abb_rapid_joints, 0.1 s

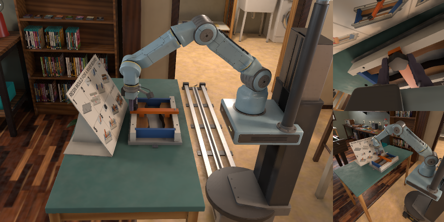R joints -22 48 -14 78 -5 65 4, 652 145 890, 0 0 -100, -28 -96 0, 37. Torso joints 477. Base. Camera 598 1338 1555, -7 -87 -49, -100 6 5
MoveAbsJ [-21.6,47.7,-13.8,78.2,-5.4,65.3,3.6], vmax, fine, tool0;
g_MoveTo 37.2;
Set_torso [476.6];
Set_base [0.0,0.0,0.0];

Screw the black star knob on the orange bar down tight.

MoveAbsJ [-22.0,47.9,-14.5,77.8,-4.9,65.7,5.6], vmax, fine, tool0;
g_MoveTo 25.3;
